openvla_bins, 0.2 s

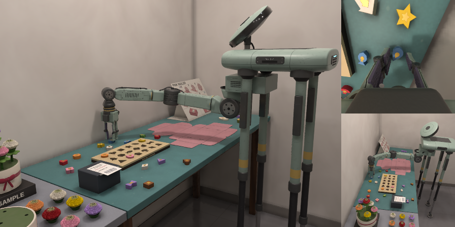R -337 132 1737, 2 98 22, -92 -7 39, 40. Base. Camera 1331, -2 -98 -22

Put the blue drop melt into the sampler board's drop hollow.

128 133 129 128 127 128 50 128 128 128
